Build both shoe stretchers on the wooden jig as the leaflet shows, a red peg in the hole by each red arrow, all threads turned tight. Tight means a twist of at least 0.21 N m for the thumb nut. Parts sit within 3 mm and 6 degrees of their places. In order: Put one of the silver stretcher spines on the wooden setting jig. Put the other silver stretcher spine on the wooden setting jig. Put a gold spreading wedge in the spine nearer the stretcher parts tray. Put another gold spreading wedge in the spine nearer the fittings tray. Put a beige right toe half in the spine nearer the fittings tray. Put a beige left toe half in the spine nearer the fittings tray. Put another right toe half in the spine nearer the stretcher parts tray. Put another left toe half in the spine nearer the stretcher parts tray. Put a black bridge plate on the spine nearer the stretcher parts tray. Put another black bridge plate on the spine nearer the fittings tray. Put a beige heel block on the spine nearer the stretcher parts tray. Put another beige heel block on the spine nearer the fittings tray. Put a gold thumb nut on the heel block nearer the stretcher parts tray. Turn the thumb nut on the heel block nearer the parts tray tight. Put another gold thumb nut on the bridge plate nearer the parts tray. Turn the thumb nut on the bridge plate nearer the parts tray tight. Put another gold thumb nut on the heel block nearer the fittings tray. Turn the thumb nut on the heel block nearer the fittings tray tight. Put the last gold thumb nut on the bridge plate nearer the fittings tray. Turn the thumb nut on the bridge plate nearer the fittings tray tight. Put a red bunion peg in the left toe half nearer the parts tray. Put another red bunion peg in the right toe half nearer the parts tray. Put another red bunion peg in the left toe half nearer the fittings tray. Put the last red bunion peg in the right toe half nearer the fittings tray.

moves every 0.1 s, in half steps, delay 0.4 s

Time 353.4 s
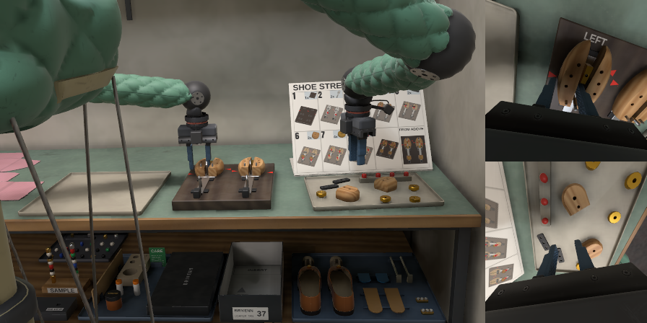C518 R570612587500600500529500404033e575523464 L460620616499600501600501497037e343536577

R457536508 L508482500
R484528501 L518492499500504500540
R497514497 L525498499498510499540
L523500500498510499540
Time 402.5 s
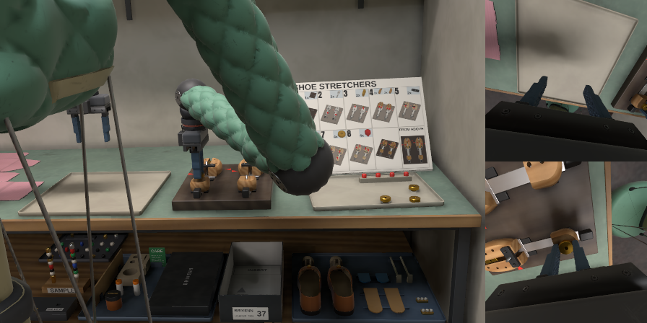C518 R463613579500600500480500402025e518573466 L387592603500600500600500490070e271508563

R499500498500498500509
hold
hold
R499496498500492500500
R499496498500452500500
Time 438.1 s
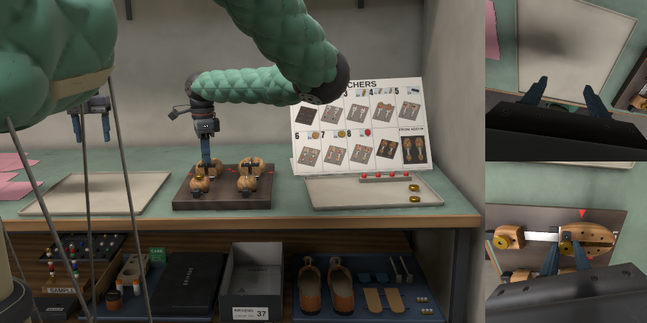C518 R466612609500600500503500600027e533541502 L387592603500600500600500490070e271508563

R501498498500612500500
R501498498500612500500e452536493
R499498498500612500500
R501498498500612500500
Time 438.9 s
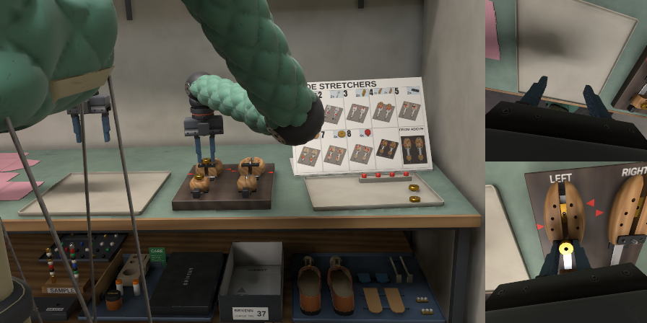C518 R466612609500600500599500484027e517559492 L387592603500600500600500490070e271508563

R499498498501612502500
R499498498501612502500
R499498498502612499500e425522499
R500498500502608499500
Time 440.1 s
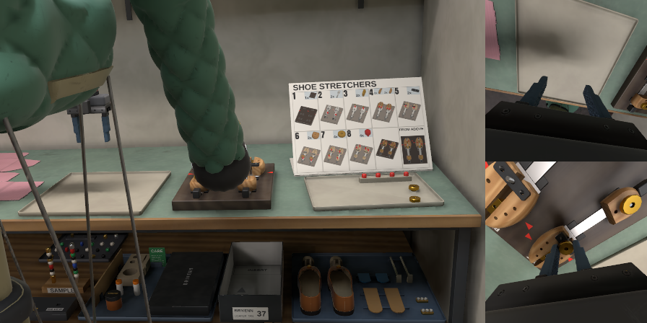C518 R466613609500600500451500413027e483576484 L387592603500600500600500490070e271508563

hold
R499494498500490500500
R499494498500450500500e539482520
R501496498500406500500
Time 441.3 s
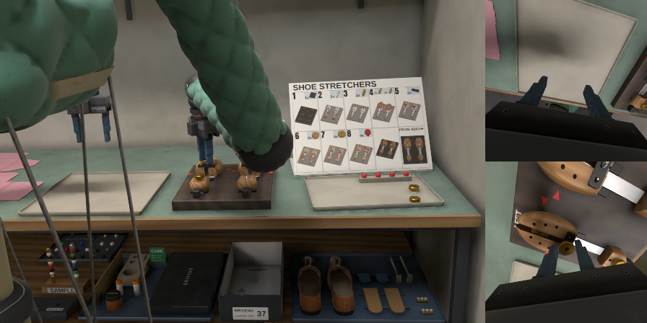C518 R466613609501600501569500427034e507566489 L388592603500600500600500490070e271508563

R503496497498382501500
R501496498500380500500
R501494498501380502500
R501494496500380500500
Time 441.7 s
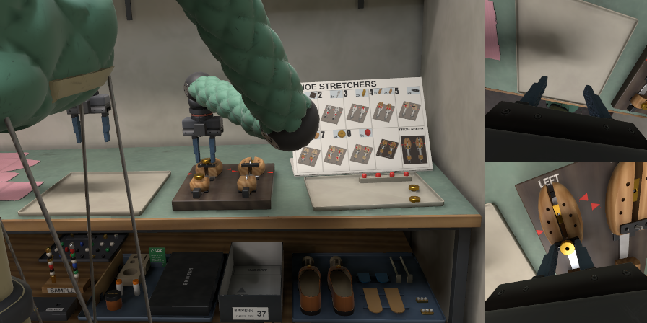C518 R466613609500600500600500506034e520556494 L387592603500600500600500490070e271508563

R501496496500384500500
R501496498498382501500e521452536
R501496498498380501500
R502496499500382500500
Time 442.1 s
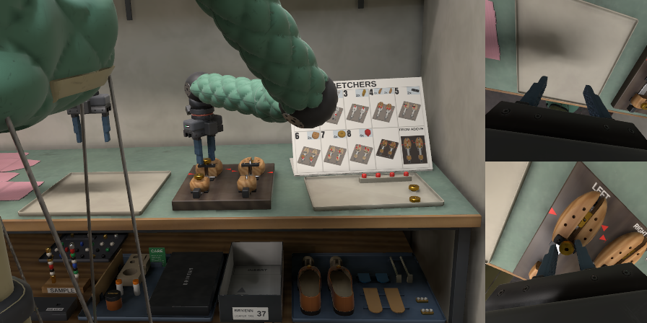C518 R466613609501600500556499583034e529547499 L387592603500600500600500490070e271508563

R501496498501388502500
R501496498501388502500
R501496498500388500500
R499496498500390500500e499460532
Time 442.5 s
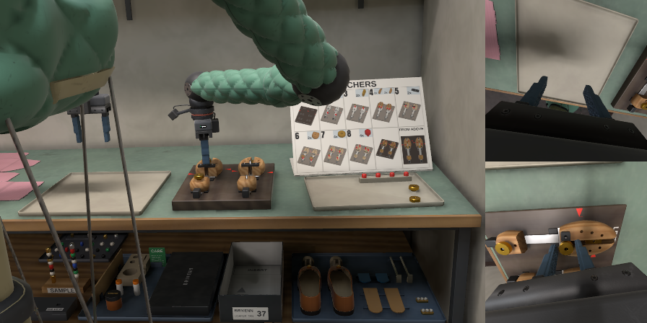C518 R466613609501600500471500596034e535537504 L387592603500600500600500490070e271508563

R499494498500410500500
R501496498500436500466
R501498496500464500500
R501496498500486500500
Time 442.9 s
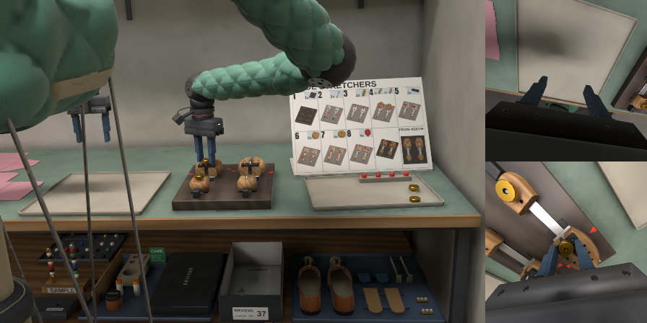C518 R466613609500600500409500541034e538528509 L387592603500600500600500490070e271508562

hold
R499496498500504500500
R499496498500540500500
R499496498501584502500
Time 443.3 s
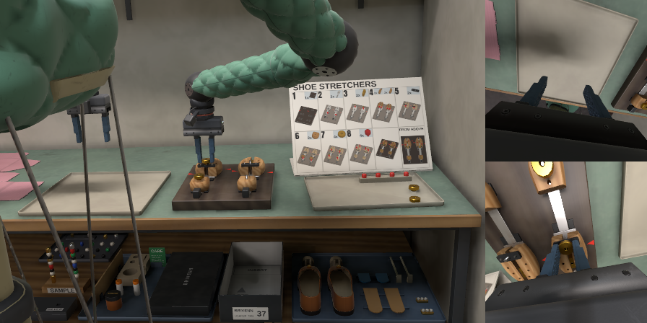C518 R466613609501600500401501511025e539525510 L387592603500600500600500490070e271508562

R501498498501606502500
R501498498500614500500
R499498498500614500500
R499498498500612500500e472536491
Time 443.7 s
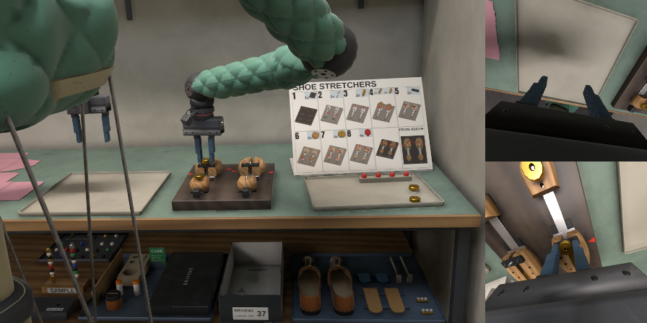C518 R466613609500600500408500540025e538528508 L387592603500600500600500490070e271508562

R499498498500614500500
R499498498500616500500
R499498498500620500500
R499498498502620499500
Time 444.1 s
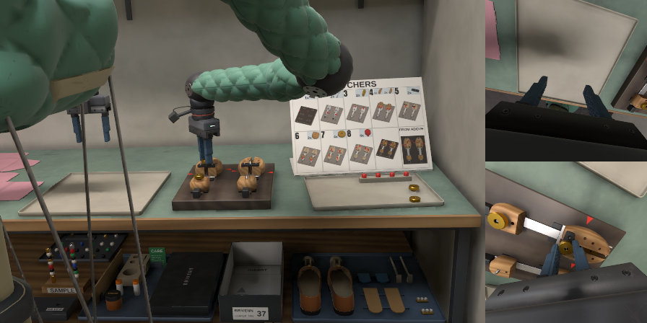C518 R466613609500600500470500595025e535537504 L387592603500600500600500490070e271508562

R499498498502620499500
R499498498501620502500
R499498498501620502500e452540487
R499498498502618499500
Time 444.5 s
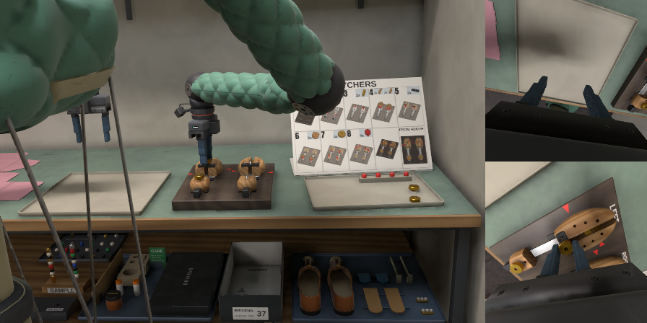C518 R466613609501600500554500584025e529546499 L387592603500600500600500490070e271508563

R499498498502618499500
R499498498502618499500
R499498498501620502500
R499498498501620502500e433536490
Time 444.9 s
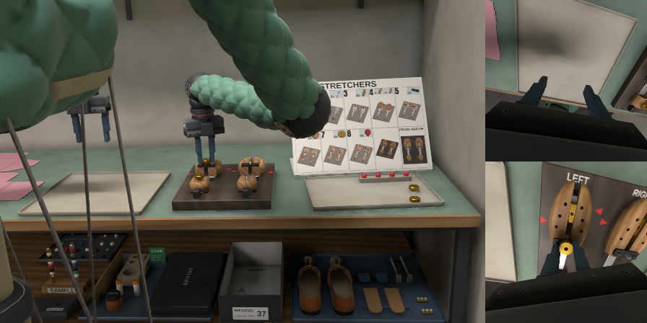C518 R466613609500600500600500509025e521556494 L387592603500600500600500490070e271508563

R499498498500620500500
R499498498502620499500
R499498498502616499500
R499498498500620500500e418524497
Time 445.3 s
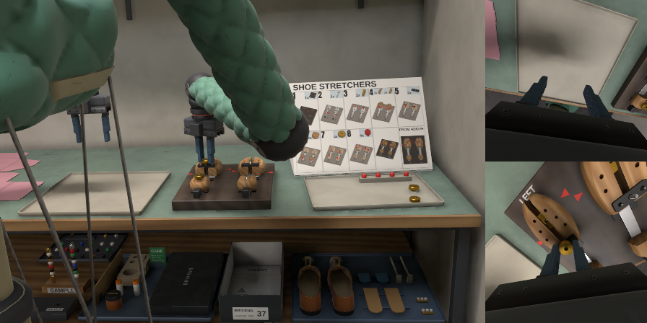C518 R466613609500600500570500429025e509565489 L387592603500600500600500490070e271508563

R499498498500618500500
R499498498502620499500
R499498498502600499500e424510503
R499498498500568500500
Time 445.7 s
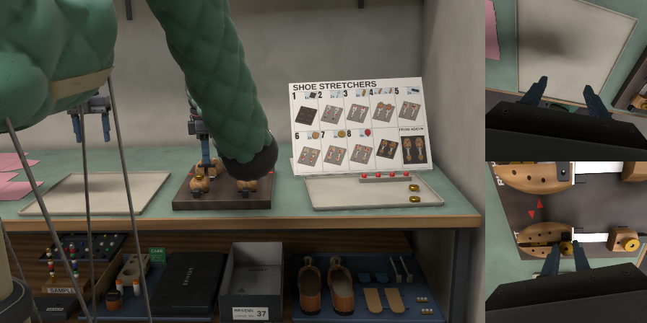C518 R466613609500600500489500401025e493573486 L387592603500600500600500490070e271508563

R499498498500536500500
hold
hold
hold
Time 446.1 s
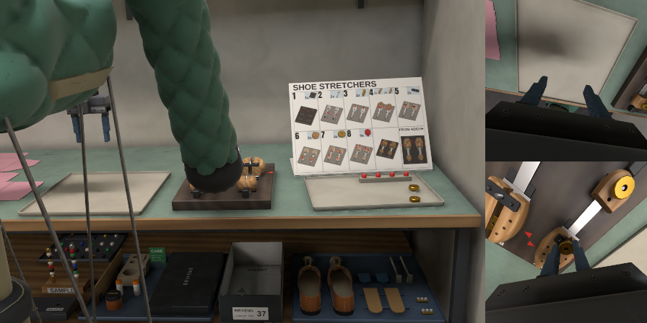C518 R466613609500600500426500433025e477576484 L387592603500600500600500490070e271508563

R501498498502500499510
R501498498502500499509
hold
hold
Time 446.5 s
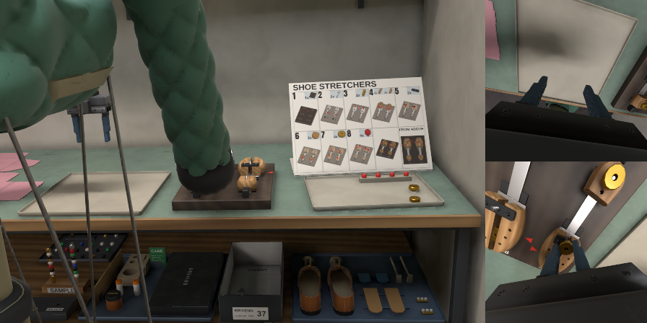C518 R466613609500600500422500438025e476577484 L388592603500600500600500490070e271508563

R499496498500492500500
R499496498500450500500
R501496498500406500500e573478521
R503496497501384502500
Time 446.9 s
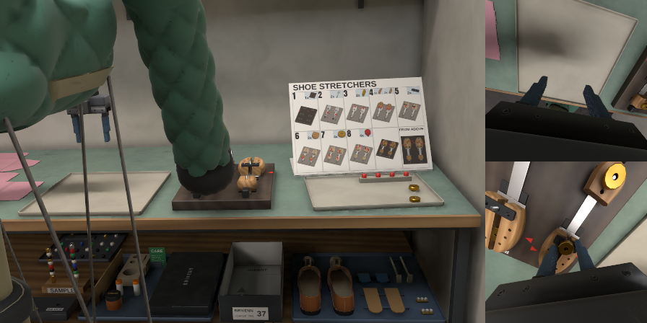C518 R466613609501600500422500438034e476577483 L387592603500600500600500491070e271508563

R503496497501380502500
R501496498500380500500e577464530
R501496498500380500500
R501496498498382501500
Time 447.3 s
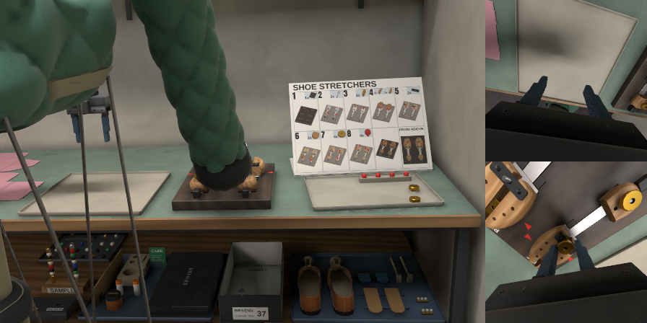C518 R466613609501600500469500405034e489574485 L387592603500600500600500490070e271508563

R501496498499382502500
R501496498499380502500e560452535
R501496498500382500500
R501496498500382500500
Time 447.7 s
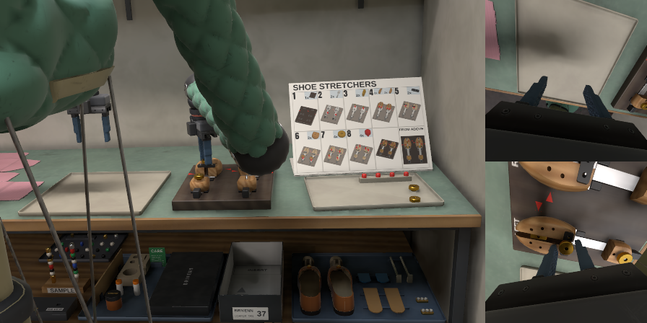C518 R466613609501600500555500416034e505567488 L387592603500600500600500490070e271508563

R501496498498382501500
R501496498498382501500
R501494498499382502500e535448536
R501496498501384502500
